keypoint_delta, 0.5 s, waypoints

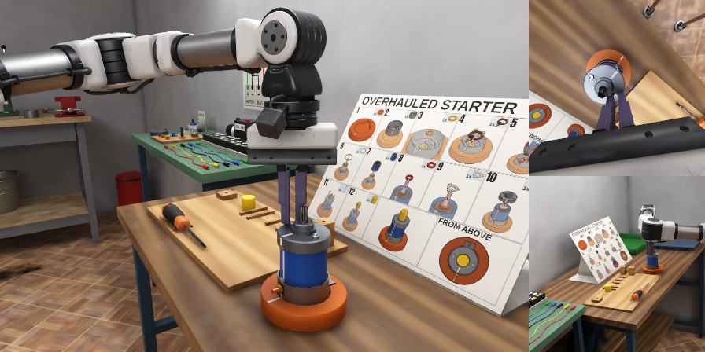R 36 175 468, 1 100 0, -99 1 12, 8. Camera 298, 0 25 97, 100 2 0

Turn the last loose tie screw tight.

R498500499512500516485500484
